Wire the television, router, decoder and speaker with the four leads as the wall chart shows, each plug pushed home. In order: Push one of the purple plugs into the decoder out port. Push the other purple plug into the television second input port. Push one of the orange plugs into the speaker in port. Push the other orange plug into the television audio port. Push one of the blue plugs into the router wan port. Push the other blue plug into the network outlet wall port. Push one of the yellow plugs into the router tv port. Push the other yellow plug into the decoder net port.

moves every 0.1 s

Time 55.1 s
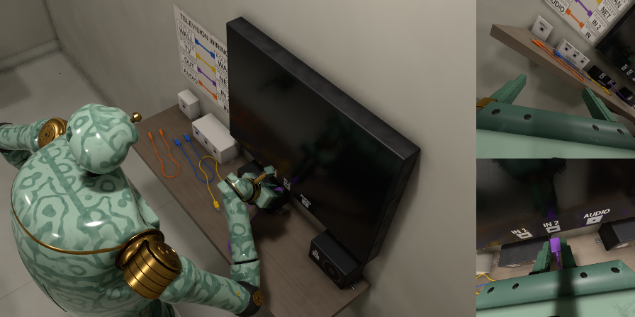C549 R533799479561564546560500420018e506797390 L392842537585506552550462422110e322770511

R508500506
R509500506
R506500504
R505499504
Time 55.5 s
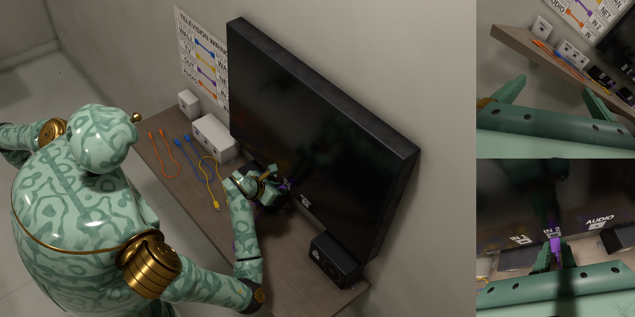C549 R536799481561565546560500420019e508795391 L392842537585506552550462422110e322770511

R505499504
R505499503
hold
hold
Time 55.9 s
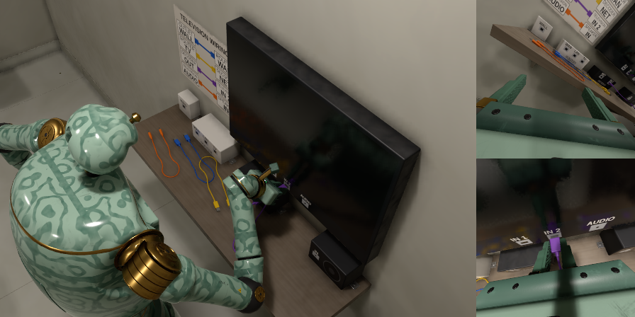C549 R536799481561565545560500420018e508795392 L391842537585506552550462422110e322770511

hold
hold
R506499504
R509499506
